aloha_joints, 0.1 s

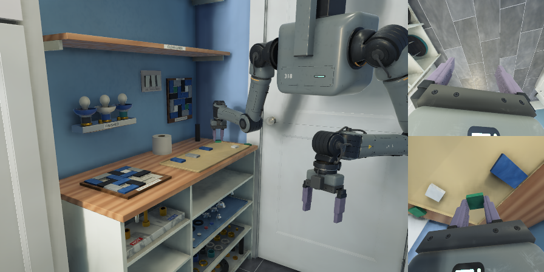R joints -8 15 97 86 31 -94 -10, -96 -734 62, -8 -13 -99, 89 -46 -1, 36. L joints -28 16 -16 131 12 -95 9, 268 219 55, 9 5 -99, 2 100 5, 94. Torso joints 535. Base. Camera 1032 674 465, -57 -79 -21, -81 59 0
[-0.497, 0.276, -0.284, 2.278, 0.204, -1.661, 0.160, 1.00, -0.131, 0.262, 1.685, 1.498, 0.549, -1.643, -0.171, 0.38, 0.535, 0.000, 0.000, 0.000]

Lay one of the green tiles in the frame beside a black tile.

[-0.497, 0.274, -0.283, 2.279, 0.205, -1.661, 0.158, 1.00, -0.124, 0.186, 1.566, 1.611, 0.564, -1.683, -0.136, 0.27, 0.535, 0.000, 0.000, 0.000]
